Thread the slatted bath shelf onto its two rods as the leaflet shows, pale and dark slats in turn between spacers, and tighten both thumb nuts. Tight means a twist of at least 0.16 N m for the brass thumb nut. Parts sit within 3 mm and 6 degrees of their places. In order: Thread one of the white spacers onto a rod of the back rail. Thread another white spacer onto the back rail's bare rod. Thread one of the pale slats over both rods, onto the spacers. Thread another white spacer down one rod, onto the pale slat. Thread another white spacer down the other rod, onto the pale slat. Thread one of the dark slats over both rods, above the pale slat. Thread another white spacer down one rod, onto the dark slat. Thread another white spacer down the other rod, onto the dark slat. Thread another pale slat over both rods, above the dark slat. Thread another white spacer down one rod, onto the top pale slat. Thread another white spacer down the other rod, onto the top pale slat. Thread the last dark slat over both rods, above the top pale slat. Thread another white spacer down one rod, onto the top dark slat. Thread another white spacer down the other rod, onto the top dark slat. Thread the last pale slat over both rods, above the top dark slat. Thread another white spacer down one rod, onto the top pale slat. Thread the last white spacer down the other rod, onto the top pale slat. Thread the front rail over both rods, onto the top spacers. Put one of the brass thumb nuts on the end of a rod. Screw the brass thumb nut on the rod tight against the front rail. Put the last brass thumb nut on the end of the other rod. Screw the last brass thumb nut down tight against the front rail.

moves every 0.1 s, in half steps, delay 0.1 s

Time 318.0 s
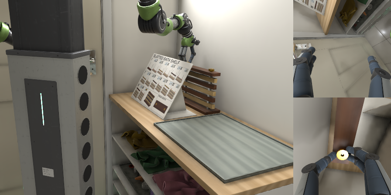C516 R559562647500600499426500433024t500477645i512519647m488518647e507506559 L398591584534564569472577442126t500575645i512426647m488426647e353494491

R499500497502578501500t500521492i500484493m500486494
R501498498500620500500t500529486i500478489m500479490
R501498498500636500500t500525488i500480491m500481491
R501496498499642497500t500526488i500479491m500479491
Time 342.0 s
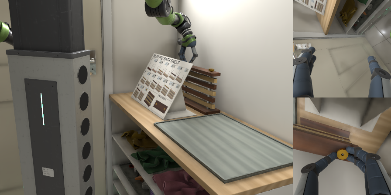C516 R560563647500600500422500562022t500479643i512519646m488518646e513489580 L398591584534564569472577442126t500575645i512426647m488426647e353494491

R499498497501362498500
R499498497501358498500
R500498500501358498500t500501500
R500498500501356498500
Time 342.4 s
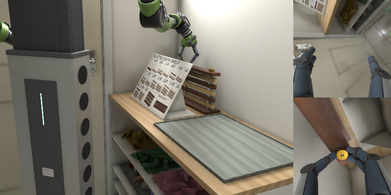C516 R559563646499600499401499488023t500478643i512518645m488518646e508501567 L398591584534564569472577442126t500575645i512426647m488426647e353494491

R502496501504382497500
R502496501505426498500
Rt500502499
R500498500503490499500t500501499
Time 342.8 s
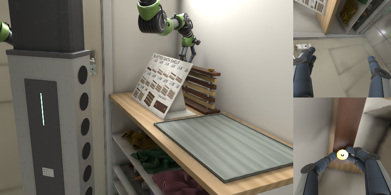C516 R560562647500600499426500433022t500479643i512518645m488518646e507506559 L398591584534564569472577442126t500575645i512426647m488426647e353494491

Rm500499499
hold
Rt500498503i500502501m500502501
hold
Rt500500503m500502501
Rt500503501
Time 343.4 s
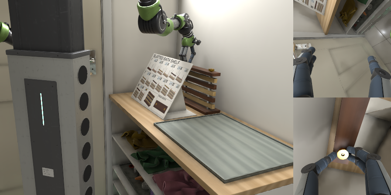C516 R560562647500600500428500431025t500478645i512520646m488520646e507507558 L398591584534564569472577442126t500575645i512426647m488426647e353494491

R498498499500508500500t500505500
R499498497500546500500t500506498i500495499m500495499
R499498497500588500500t500516493i500486496m500485496
R499500497500620500500t500525487i500478492m500478492
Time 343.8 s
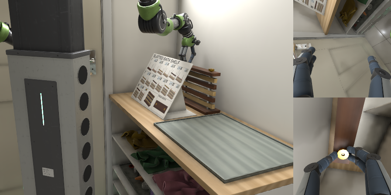C516 R560563647500600500419500442021t500482645i512519646m488519646e507506559 L398591584534564569472577442126t500575645i512426647m488426647e353494491

R500498496500632500500t500525487i500480492m500480492
R500496496499630497500t500524489
R500496496499618497500t500517493i500486495m500486495
R499496497497584496500t500506498i500495499m500495499
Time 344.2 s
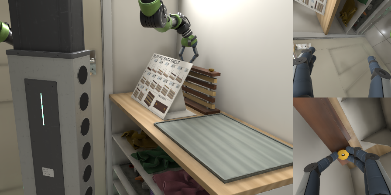C516 R560563647499600501401499512017t500483644i512517646m488517646e508501568 L398591584534564569472577442126t500575645i512426647m488426647e353494491

R499496497499542497500t500499500i500501500m500501500
R498496499498476499500t500498500i500502500m500502500
R500498500500418500500t500497500i500503500m500503500
R498498499500378500500i500503500m500503500
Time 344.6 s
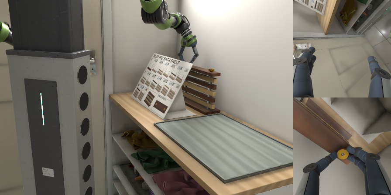C516 R560563647500600500404500527022t500480645i512520646m488519646e510497573 L398591584534564569472577442126t500575645i512426647m488426647e353494491

R498498499500364500500
R498498499501364498500
R500498500503374499500
R502496501504412497500
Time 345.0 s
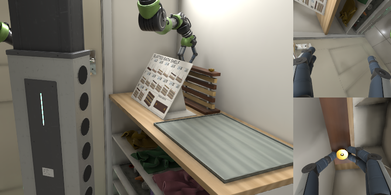C516 R559563647499600499412499453027t500478645i512522646m488522646e507504562 L398591584534564569472577442126t500575645i512426647m488426647e353494491

R502496501504452497500
Rt500499500m500501500
Ri500501500
Rt500498501m500501500
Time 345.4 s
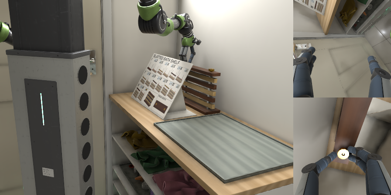C516 R560562647501600500430500429027t500478645i512522646m488522646e507507558 L398591584534564569472577442126t500575645i512426647m488426647e353494491

Ri500501500m500501500
Rt500504500i500495500m500495500
R500498496t500505500i500495500m500495500
Rt500505500i500495500
Rt500504500i500500499
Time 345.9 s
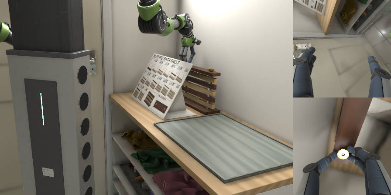C516 R560562647500600500430500429022t500480645i512520647m488519647e507507558 L398591584534564569472577442126t500575645i512426647m488426647e353494491

R499498497500510500500t500505498i500496498m500496498
R499500497500526500500t500516493i500487495m500487495
R499498497500540500500t500525487i500479492m500479491
R499498497500548500500t500527485i500478491m500477490
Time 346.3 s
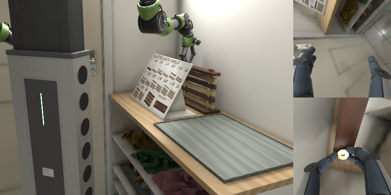C516 R560563647500600500424500435018t500483645i512518646m488518646e507507558 L398591584534564569472577442126t500575645i512426647m488426647e353494491

R499498497500552500500i500478491
R499496497500552500500
R497496496500552500500t500525487
R497496496501552498500
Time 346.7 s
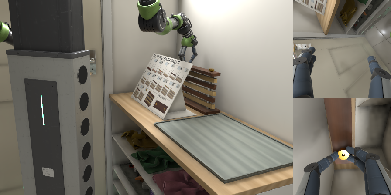C516 R560563647500600500408500460017t500484644i512517645m488518646e507505561 L398591584534564569472577442126t500575645i512426647m488426647e353494491

R497496496501552498500
R499496497500552500500
R499496497500546500500
R498498499500486500500
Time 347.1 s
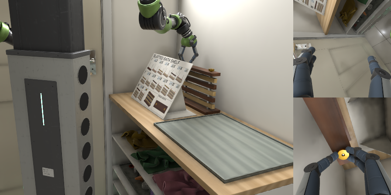C516 R560563647500600500401500489017t500484644i512517645m488518646e507503565 L398591584534564569472577442126t500575645i512426647m488426647e353494491

hold
hold
hold
hold
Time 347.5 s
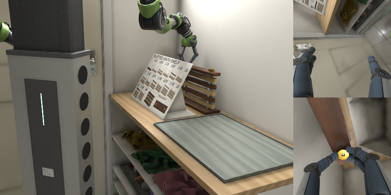C516 R560563647500600500402500480017t500484644i512517646m488517646e507503564 L398591584534564569472577442126t500575645i512426647m488426647e353494491

R497496496501510498500
R497496496499520497500
R497496496499526497500
R499496497500528500500
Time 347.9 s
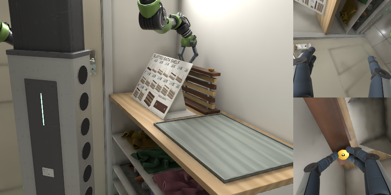C516 R560563647500600500401500487017t500484644i512517646m488518646e507503565 L398591584534564569472577442126t500575645i512426647m488426647e353494491

R499496497500526500500
R499496497500522500500
hold
hold
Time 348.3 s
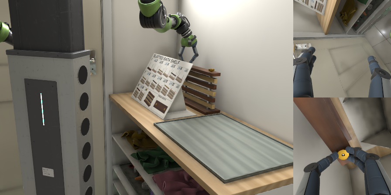C516 R560563646500600500400500500017t500483644i512517646m488518646e508501567 L398591584534564569472577442126t500575645i512426647m488426647e353494491

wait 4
R498494499
hold
hold
R499494497501494498500t500513495i500489497m500488496
R499494497501488498500t500499500i500499500m500499500
R499492497501486498500t500499500i500501500m500501500
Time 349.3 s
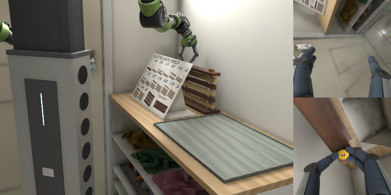C516 R560563646500600500400500500017t500483644i512517646m488518646e508501567 L398591584534564569472577442126t500575645i512426647m488426647e353494491

R499492497500490500500t500498500i500502500m500502500
Rt500497499i500503499m500503499
Rt500497500i500503500m500503500
Ri500503500m500503500
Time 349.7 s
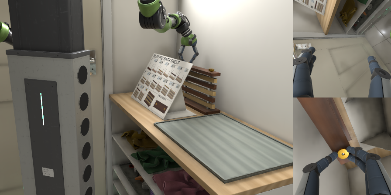C516 R560561646501600500400501494023t500480644i512520646m488521646e507502566 L398591584534564569472577442126t500575645i512426647m488426647e353494491

Rt500497501i500503500
Rt500497501i500503500m500502500
R496498498t500497501
R496482495t500490500i500509500m500508500
R494456494t500483500i500517500m500516500
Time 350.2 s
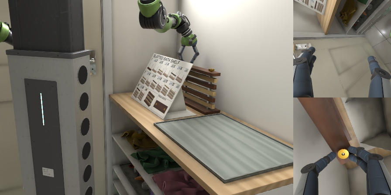C516 R560562646500600500400500493031t500476645i512524646m488524646e507502566 L398591584534564569472577442126t500575645i512426647m488426647e353494491

R484434480t500477500i500522500m500522500
R468424455i500517500
R449430431i500510500
R437438415
